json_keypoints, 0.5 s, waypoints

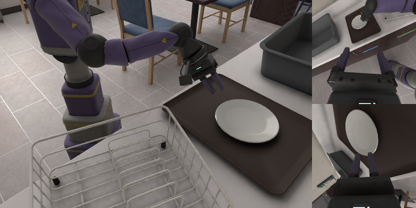R 518 -287 111, 60 -24 -76, -74 20 -65, 19. L 309 8 335, 48 -69 -54, -87 -33 -37, 68. Camera 371 -811 507, -3 75 -66, 100 4 -1
{"right": {"points": [445.9, -258.2, 202.0, 532.7, -291.0, 123.5, 504.0, -283.2, 98.2]}, "left": {"points": [251.2, 91.0, 399.2, 270.9, -6.1, 318.5, 347.6, 22.6, 350.7]}}

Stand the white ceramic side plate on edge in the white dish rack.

{"right": {"points": [452.8, -254.7, 134.5, 537.8, -289.7, 55.0, 510.1, -278.4, 30.0]}, "left": {"points": [251.5, 91.4, 398.9, 271.3, -5.8, 318.3, 348.0, 22.9, 350.5]}}
